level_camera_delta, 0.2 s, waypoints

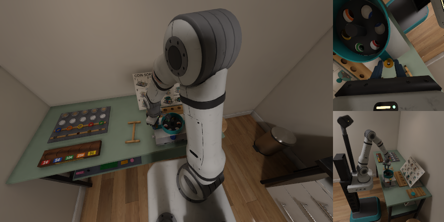R -68 602 378, 0 100 0, -37 0 -93, 33. Base. Camera 748, 0 77 64, 100 0 0

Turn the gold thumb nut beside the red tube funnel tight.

R500500500500444500500 B500500500
